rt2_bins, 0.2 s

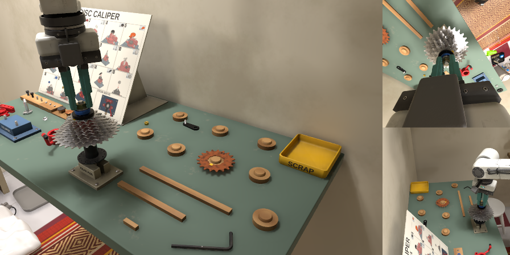R 580 205 168, -1 0 -100, -93 38 0, 16. Base. Camera 363 -317 395, 60 63 -48, 71 -70 -2

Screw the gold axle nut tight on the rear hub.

0 128 128 128 128 128 97 255 128 128 128
